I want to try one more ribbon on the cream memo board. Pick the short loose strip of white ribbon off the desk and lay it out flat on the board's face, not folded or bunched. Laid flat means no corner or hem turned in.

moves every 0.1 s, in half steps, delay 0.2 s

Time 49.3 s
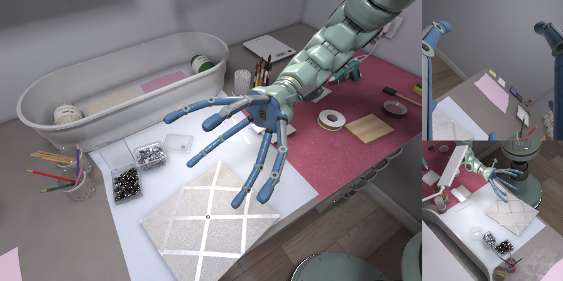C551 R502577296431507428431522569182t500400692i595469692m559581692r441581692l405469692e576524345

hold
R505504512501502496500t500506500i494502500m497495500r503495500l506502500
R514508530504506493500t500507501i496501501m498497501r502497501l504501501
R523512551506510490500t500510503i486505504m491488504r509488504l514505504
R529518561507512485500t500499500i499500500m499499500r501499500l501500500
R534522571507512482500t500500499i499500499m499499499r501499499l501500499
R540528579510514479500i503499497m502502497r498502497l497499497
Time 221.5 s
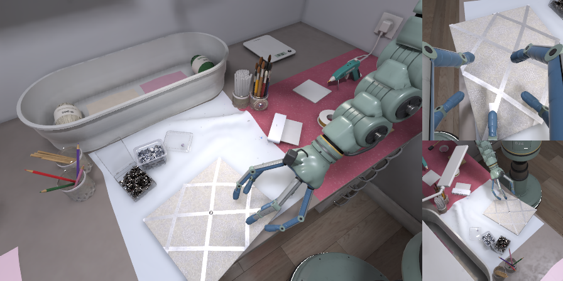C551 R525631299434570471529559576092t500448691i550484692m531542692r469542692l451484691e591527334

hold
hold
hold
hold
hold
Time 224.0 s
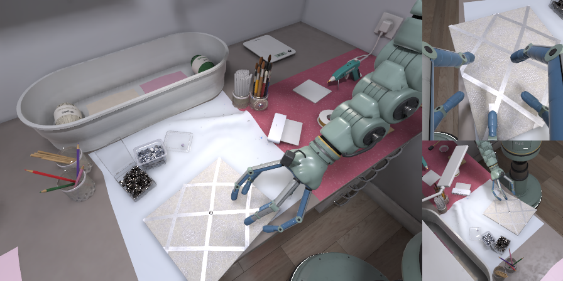C551 R524631298434570471529559576091t500448691i550484692m531542692r469542692l451484691e589527333

hold
R497500497r499501500
hold
hold
hold
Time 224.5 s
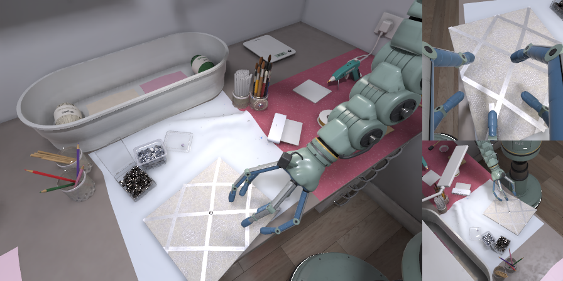C551 R523631297434570471529558576091t500448691i550484692m531542692r470542692l451484691e588527333

hold
hold
Rr499502500
hold
hold
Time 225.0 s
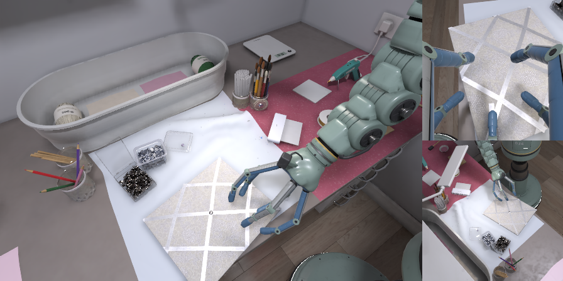C551 R523631297434570471529559576091t500448691i550484692m531542692r470542691l451484691e588527333

hold
hold
hold
hold
Rr498502500
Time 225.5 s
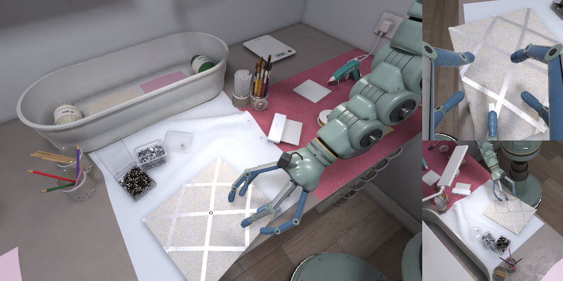C551 R523631297434570471529559576091t500448691i550484692m531542692r470542691l451484691e588527333

hold
hold
hold
hold
hold
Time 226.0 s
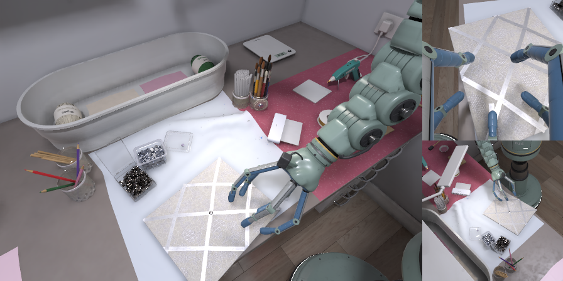C551 R523631297434570471529559576091t500448691i550484692m531542692r470542691l451484691e588527333

hold
R495500496
R490500494r498503500
R482500490
R476500488
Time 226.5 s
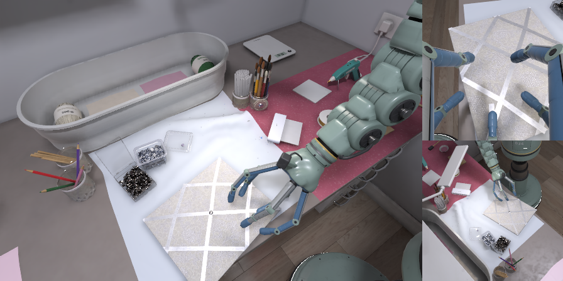C551 R522631297434570471529558576092t500448691i550484692m531542692r469543691l451484691e587527332

R473500488
R473502488
R475502489r499501501
R475500489
R482500493r499501501
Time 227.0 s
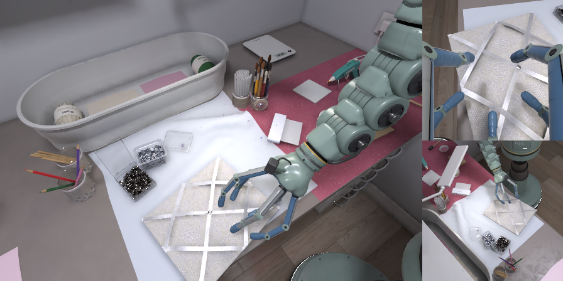C551 R515631294435570471529558576091t500448691i550484692m531542692r470542691l451484691e579527329

R490500494r499501500
R493502496
hold
hold
hold
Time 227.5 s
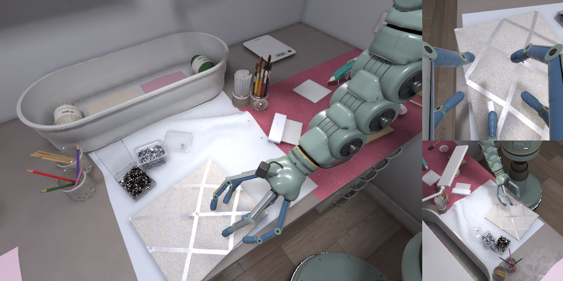C551 R512631293434570471529558576092t500448691i550484692m531542692r469542691l451484691e576527327

hold
hold
hold
hold
hold
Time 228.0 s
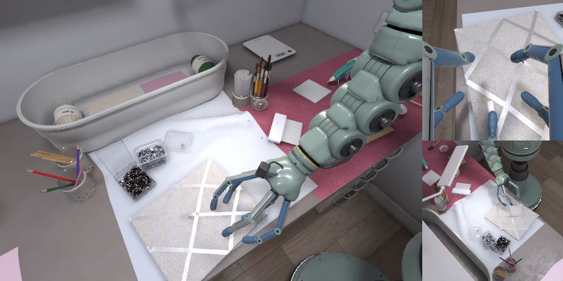C551 R512631293434570471529559576092t500448691i550484692m531542692r469542691l451484691e577527327

hold
hold
hold
hold
hold
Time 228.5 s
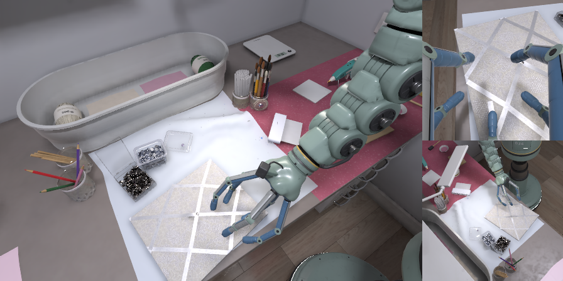C551 R512631293434570471529559576092t500448691i550484692m531542692r469542691l451484691e577527327

hold
hold
hold
hold
hold
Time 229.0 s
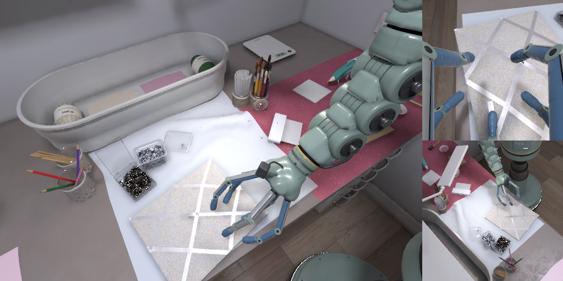C551 R512631293434570471529559576092t500448691i550484692m531542692r469542691l451484691e577527327

hold
hold
hold
R498498499
R495498496
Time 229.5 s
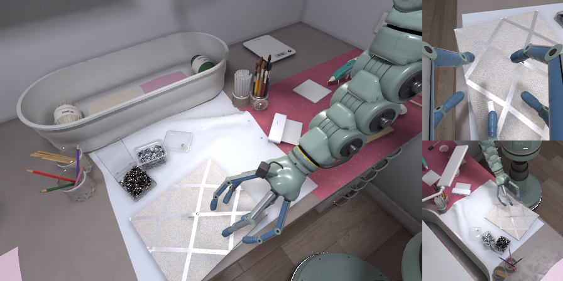C551 R512631293434570471529558576092t500448691i550484692m531542692r469542691l451484691e577527327

R494500495
R492500494
R491500495
R493500496
R493500496
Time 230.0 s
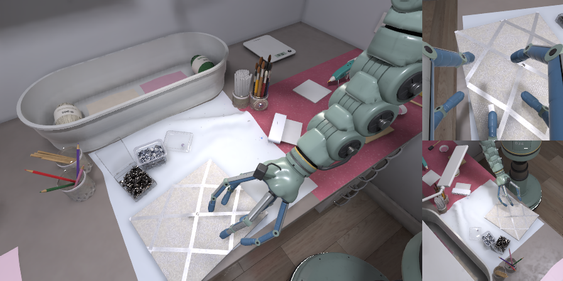C551 R510631291434570471529559576092t500448691i550484692m531542692r469542691l451484691e575527326

R494500495
R494500495
R493500496
hold
hold
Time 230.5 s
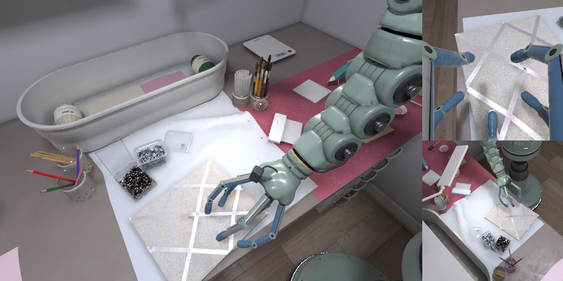C551 R509631290434570471529559576092t500448691i550484692m531542692r469542691l451484691e573527324

hold
hold
hold
hold
hold
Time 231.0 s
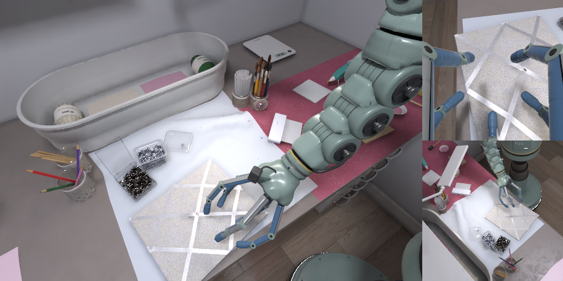C551 R508631290434570471529559576092t500448691i550484692m531542692r469542691l451484691e573527324

hold
hold
hold
hold
hold
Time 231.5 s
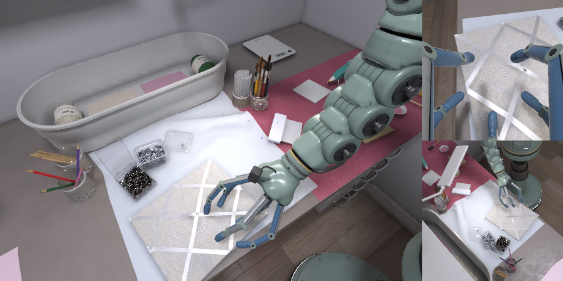C551 R508631290434570471529559576092t500448691i550484692m531542692r469542691l451484691e573527324

hold
hold
hold
hold
hold
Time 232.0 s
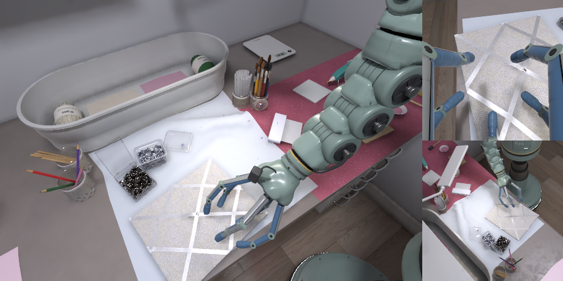C551 R508631290434570471529559576092t500448691i550484692m531542692r469542691l451484691e573527324

hold
hold
hold
hold
hold
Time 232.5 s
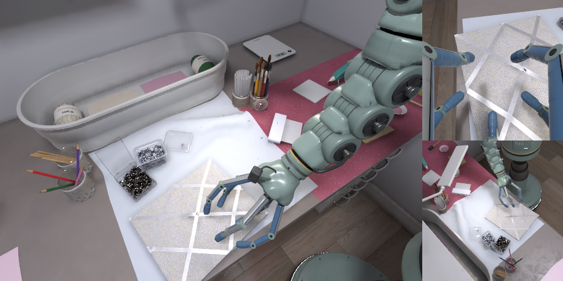C551 R508631290434570471529559576092t500448691i550484692m531542692r469542691l451484691e573527324

hold
hold
hold
hold
hold
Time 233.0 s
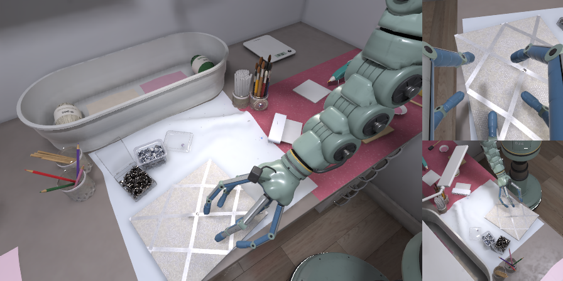C551 R508631290434570471529559576092t500448691i550484692m531542692r469542691l451484691e573527324

hold
hold
hold
hold
hold
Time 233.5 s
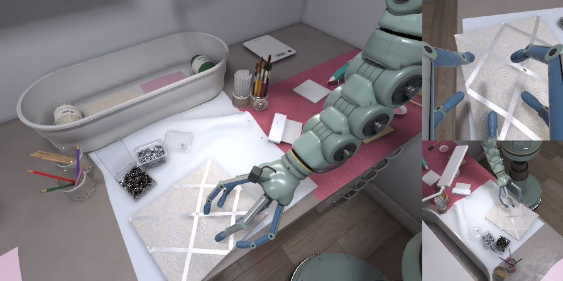C551 R508631290434570471529559576092t500448691i550484692m531542692r469542691l451484691e573527324

hold
hold
hold
hold
hold
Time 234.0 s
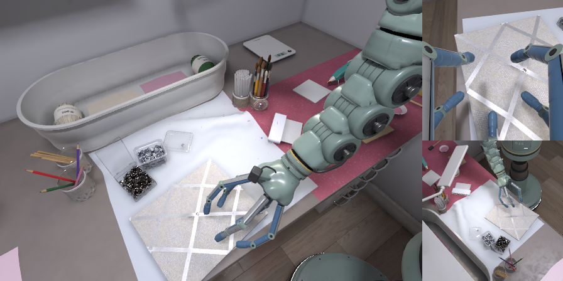C551 R508631290434570471529559576092t500448691i550484692m531542692r469542691l451484691e573527324

hold
hold
hold
hold
hold
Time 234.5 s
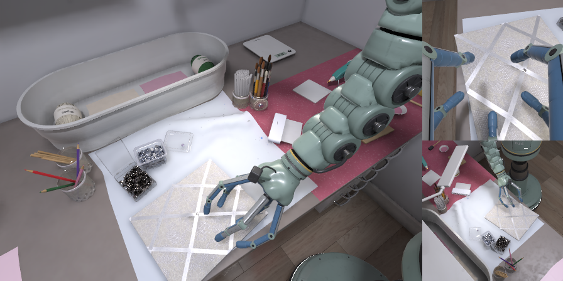C551 R508631290434570471529559576092t500448691i550484692m531542692r469542691l451484691e573527324

hold
hold
hold
hold
hold
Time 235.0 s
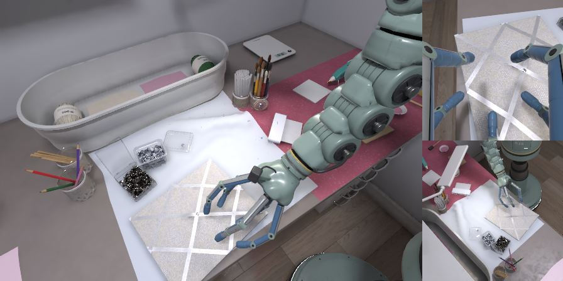C551 R508631290434570471529559576092t500448691i550484692m531542692r469542691l451484691e573527324

hold
hold
hold
hold
R503500503
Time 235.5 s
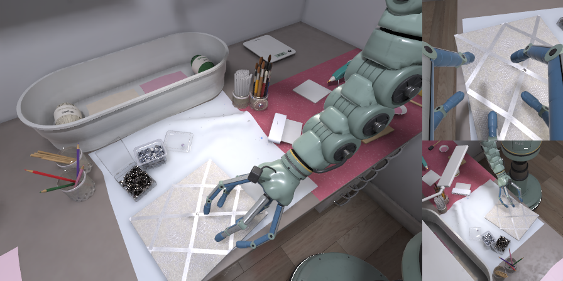C551 R508631290434570471529559576092t500448691i550484692m531542692r469542691l451484691e573527324

R506500502
R506500502
R503502503
R503502503500498500500
R504500501500494500500
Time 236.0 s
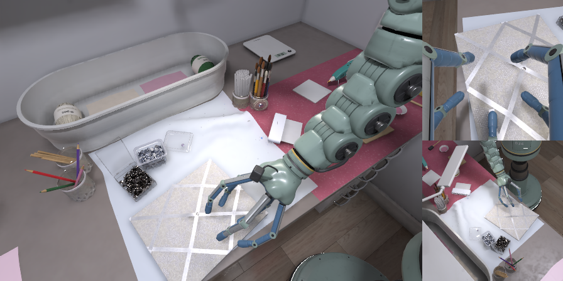C551 R509631291434570471529559576092t500448691i550484692m531542692r469542691l451484691e574527325

R504500498500490500500
R501500496500488500500
R498500496500488500500
R498500496500486500500
R500500497500486500500
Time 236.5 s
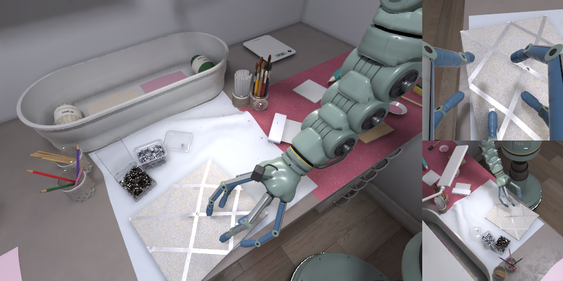C551 R510631290437570465522559578092t500448691i550484692m531542692r469542691l451484691e570526327

R501500496500486500500
R502500494500488500500
R501500493500490500500
R501500496
hold
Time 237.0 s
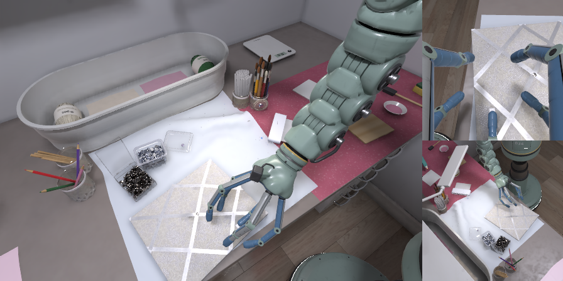C551 R510631288442570458513558580092t500448691i550484692m531542692r469542691l451484691e565525328

hold
hold
hold
hold
hold
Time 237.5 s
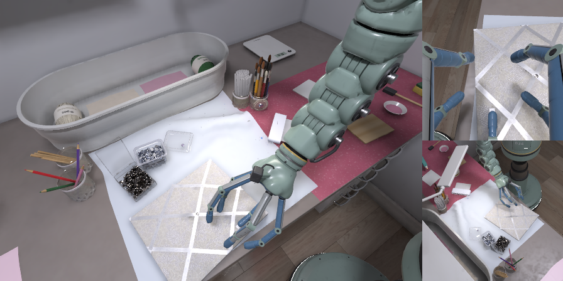C551 R511631288442570458512558580092t500448691i550484692m531542692r469542691l451484691e565525328

hold
hold
hold
hold
hold
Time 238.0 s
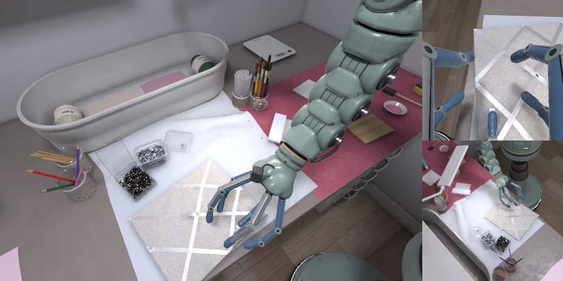C551 R511631288442570458512558580092t500448691i550484692m531542692r469542691l451484691e565525328

hold
hold
hold
hold
hold
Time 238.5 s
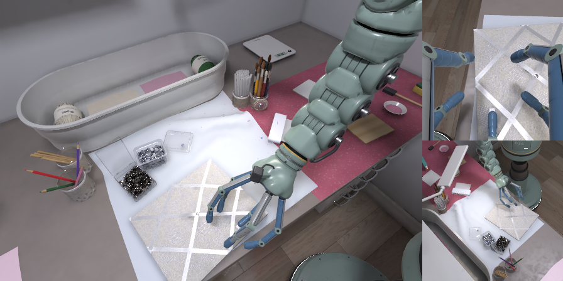C551 R511631288442570458512558580092t500448691i550484692m531542692r469542691l451484691e565525328

hold
hold
hold
R503494503
R508486509
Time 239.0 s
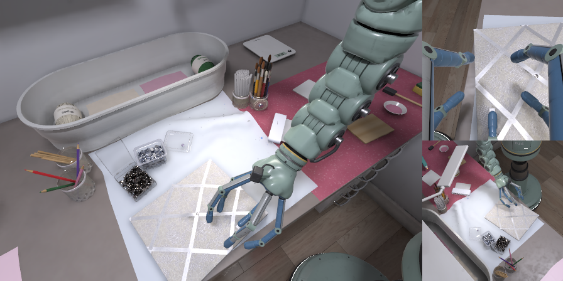C551 R511631288442570458512558580092t500448691i550484692m531542692r469542691l451484691e565525328

R519480518500502500500
R530480526500504500500
R543482536499508502500
R551484546499508502500
R555488552500508500500
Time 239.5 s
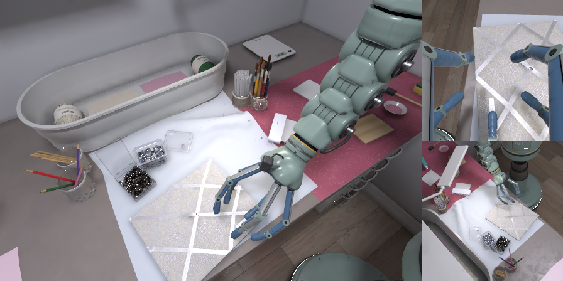C551 R517627294440570461515558580092t500448691i550484692m531542692r469542691l451484691e575521333

R558494552498508499500
R556500548498508499500
R550506543500508500500
R538510532500506500500
R526514522
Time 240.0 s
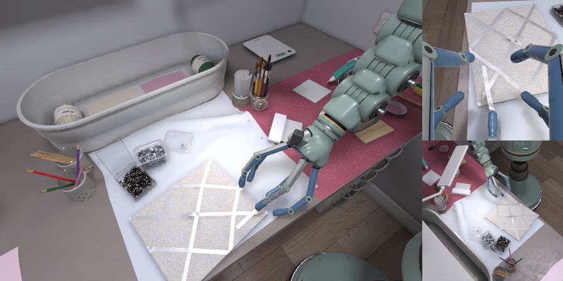C551 R532626307437569466521558578092t500448691i550484692m531542692r469542691l451484691e593520341

R511510512
hold
hold
R500500500500502500500
hold
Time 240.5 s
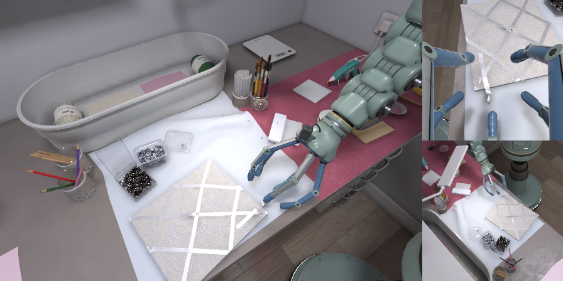C551 R535627310436569466522559578092t500448691i550484692m531542692r469542691l451484691e596522342

hold
hold
hold
hold
hold
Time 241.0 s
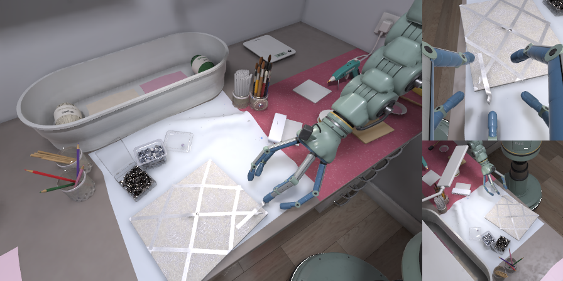C551 R535627310436569466523559578092t500448691i550484692m531542692r469542691l451484691e597522342

hold
hold
hold
hold
hold
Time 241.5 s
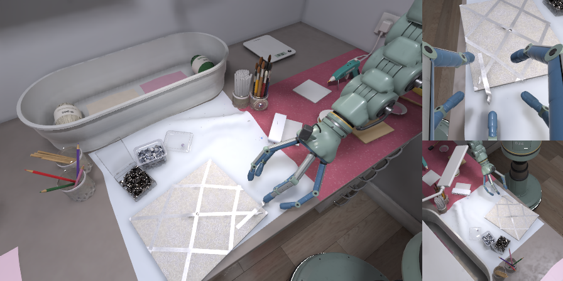C551 R535627310436569466523559578092t500448691i550484692m531542692r469542691l451484691e597522342

hold
hold
hold
hold
hold
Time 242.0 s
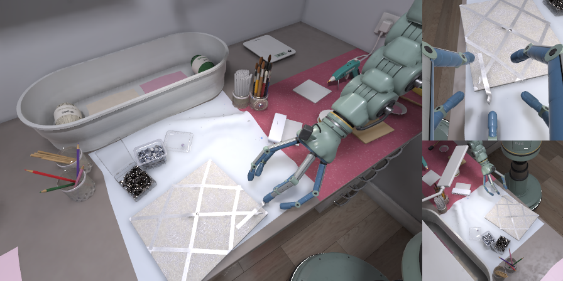C551 R535627310436569466523559578092t500448691i550484692m531542692r469542691l451484691e597522342

hold
hold
hold
hold
hold
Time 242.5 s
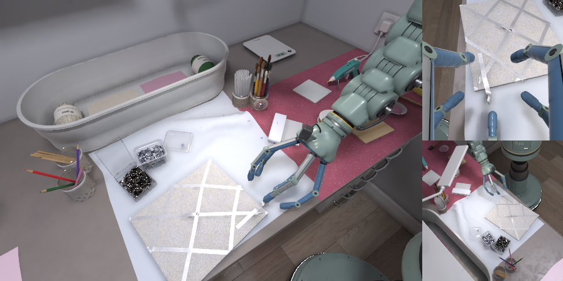C551 R535627310436569466523559578092t500448691i550484692m531542692r469542691l451484691e597522342

hold
hold
hold
hold
hold
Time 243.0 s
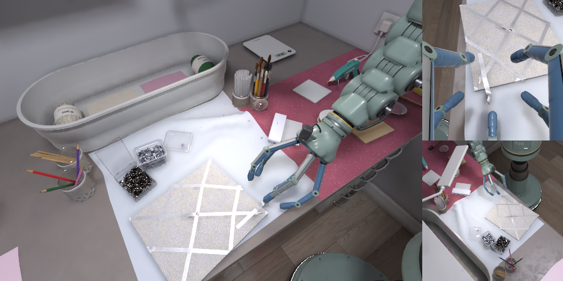C551 R535627310436569466523559578092t500448691i550484692m531542692r469542691l451484691e597522342

hold
hold
hold
hold
hold
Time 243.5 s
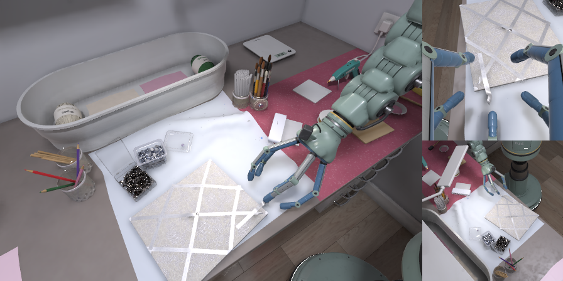C551 R535627310436569466523559578092t500448691i550484692m531542692r469542691l451484691e597522342

hold
hold
hold
hold
hold
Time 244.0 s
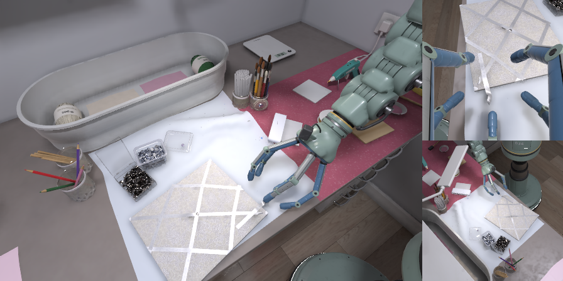C551 R535627310436569466523559578092t500448691i550484692m531542692r469542691l451484691e597522342

hold
hold
hold
hold
hold
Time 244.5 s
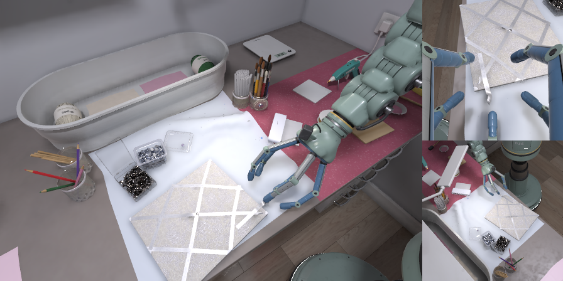C551 R535627310436569466523559578092t500448691i550484692m531542692r469542691l451484691e597522342

hold
hold
hold
hold
hold
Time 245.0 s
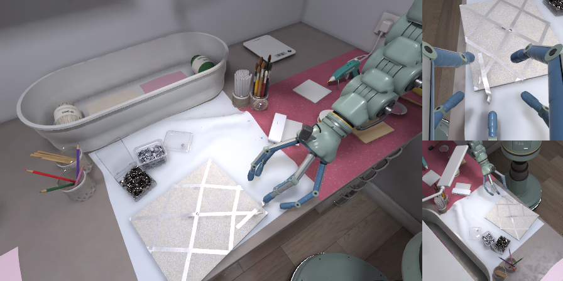C551 R535627310436569466523559578092t500448691i550484692m531542692r469542691l451484691e597522342

hold
hold
hold
hold
hold
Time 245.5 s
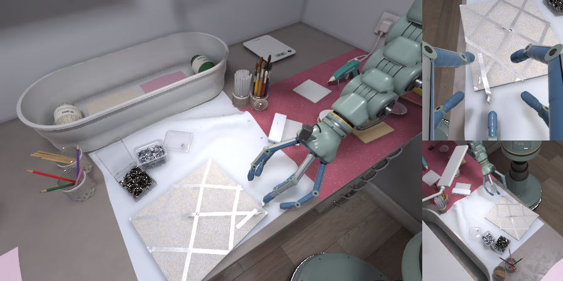C551 R535627310436569466523559578092t500448691i550484692m531542692r469542691l451484691e597522342

hold
hold
hold
hold
hold
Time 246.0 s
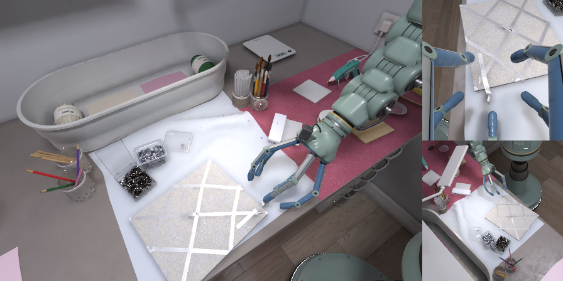C551 R535627310436569466523559578092t500448691i550484692m531542692r469542691l451484691e597522342

hold
hold
hold
hold
hold
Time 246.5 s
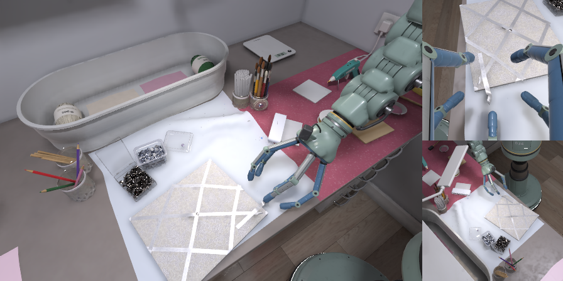C551 R535627310436569466523559578092t500448691i550484692m531542692r469542691l451484691e597522342

R491500495500502500500
R482498487500504500500
R474500481500506500500
R470502477500508500500
R473506479500506500500
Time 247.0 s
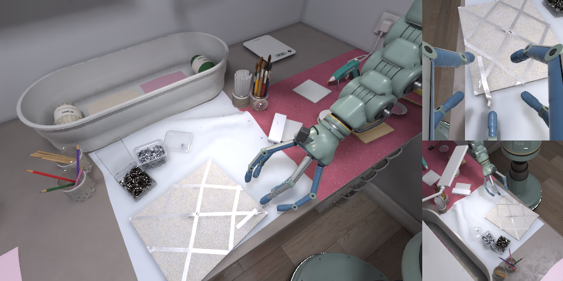C551 R532627308435569468525559577092t500448691i550484692m531542692r469542691l451484691e595522340

R480510483500506500500
R492512491e488514495
R498512496e489510501
R500512500e496510499
R500512500e500510497
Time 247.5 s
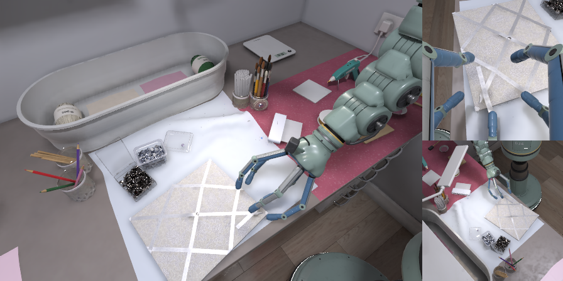C551 R527630305434569471528559576092t500448691i550484692m531542692r469542691l451484691e592525337

R503512500
R504510501
R503510500
R502508501
R502506501
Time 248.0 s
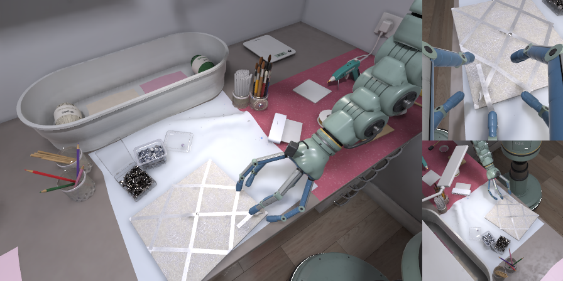C551 R528633305434569471528559576092t500448691i550484692m531542692r469542691l451484691e591528337

hold
R497502503500498500500
R495500506
R491500511500496500500
R488500514500494500500
